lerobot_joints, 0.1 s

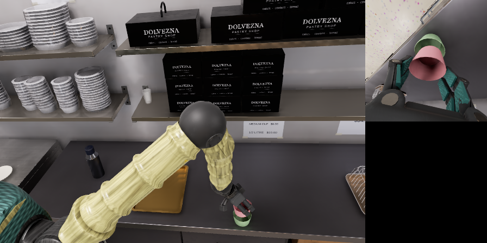R joints 157 46 -35 117 49 24 -53, 510 -751 110, 28 -41 -87, 83 56 0, 73. Torso joints 751. Camera -302 -681 1110, 82 17 -55, 14 -99 -9
{"j1.pos": 157.1, "j2.pos": 46.4, "j3.pos": -34.6, "j4.pos": 117.3, "j5.pos": 48.8, "j6.pos": 24.3, "j7.pos": -53.4, "grip.pos": 65, "t1.pos": 751.0}

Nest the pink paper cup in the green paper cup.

{"j1.pos": 157.4, "j2.pos": 46.4, "j3.pos": -34.6, "j4.pos": 117.8, "j5.pos": 48.2, "j6.pos": 24.8, "j7.pos": -53.2, "grip.pos": 63, "t1.pos": 751.1}
